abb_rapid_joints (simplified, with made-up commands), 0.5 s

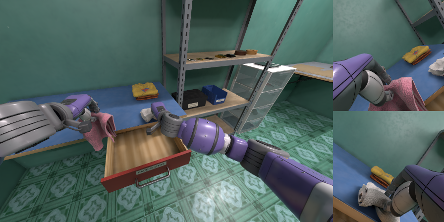R joints 81 35 -59 101 -8 -56 68, 682 -106 832, 60 3 -80, 80 4 60, 6, tips 15 38 123, 20 59 126, 4 60 126, -13 54 122. L joints 110 54 -73 129 27 -73 70, 580 126 953, 47 -6 -88, -87 11 -47, 6, tips 12 -39 123, 21 -59 124, 4 -61 125, -12 -56 122. Torso joints 304. Base. Head -17 36. Camera 202 -26 1201, 78 -24 -58, -30 -95 0
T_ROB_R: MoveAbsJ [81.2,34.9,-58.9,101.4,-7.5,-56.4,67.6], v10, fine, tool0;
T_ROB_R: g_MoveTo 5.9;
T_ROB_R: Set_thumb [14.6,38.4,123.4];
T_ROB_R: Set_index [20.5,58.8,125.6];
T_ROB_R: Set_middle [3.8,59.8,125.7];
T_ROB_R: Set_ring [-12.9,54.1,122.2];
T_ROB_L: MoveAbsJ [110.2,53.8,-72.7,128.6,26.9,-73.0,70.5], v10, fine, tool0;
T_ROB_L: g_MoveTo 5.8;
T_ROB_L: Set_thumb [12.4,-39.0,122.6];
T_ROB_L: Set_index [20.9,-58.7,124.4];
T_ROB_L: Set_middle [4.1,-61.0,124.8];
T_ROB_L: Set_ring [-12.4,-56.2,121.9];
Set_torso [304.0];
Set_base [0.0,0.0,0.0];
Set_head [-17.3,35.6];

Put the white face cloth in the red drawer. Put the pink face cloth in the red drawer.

T_ROB_R: MoveAbsJ [77.7,35.9,-58.8,104.9,-9.7,-58.8,69.0], v60, fine, tool0;
T_ROB_R: g_MoveTo 0.0;
T_ROB_R: Set_thumb [17.1,52.4,118.3];
T_ROB_R: Set_index [20.2,48.6,122.0];
T_ROB_R: Set_middle [3.8,53.8,122.7];
T_ROB_R: Set_ring [-12.7,53.5,121.7];
T_ROB_L: MoveAbsJ [110.2,53.8,-72.7,128.6,26.9,-73.1,70.5], v10, fine, tool0;
T_ROB_L: g_MoveTo 0.0;
T_ROB_L: Set_thumb [16.4,-49.7,118.5];
T_ROB_L: Set_index [20.4,-51.6,121.9];
T_ROB_L: Set_middle [4.3,-56.5,123.0];
T_ROB_L: Set_ring [-12.3,-55.6,121.6];
Set_base [0.0,0.2,0.0];
